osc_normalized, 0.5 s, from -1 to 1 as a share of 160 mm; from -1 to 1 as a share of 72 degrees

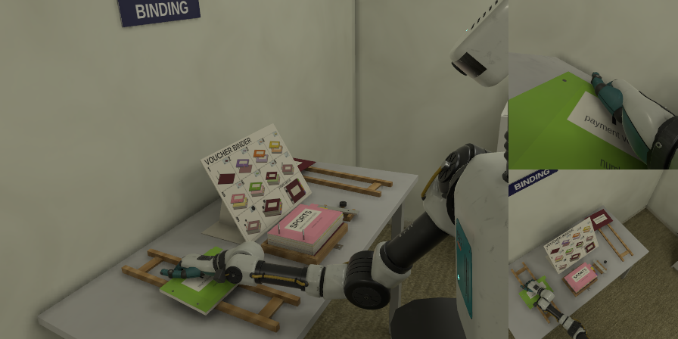R 696 -369 -9, 56 10 -82, 82 -23 53, 0, tips 54 100 78, 22 49 72, 5 51 71, -12 47 72, -29 48 68. Base. Camera 232 536 696, 23 -91 -36, -97 -21 -9

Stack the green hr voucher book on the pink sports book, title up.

[0.002, 0.005, 0.012, 0.000, 0.000, 0.000, 1.00, 0.041, -0.014, 0.008, 0.000, -0.001, -0.018, 0.000, -0.001, -0.024, 0.000, 0.000, -0.031, 0.000, -0.002, -0.010, 0.000, 0.000, 0.000]
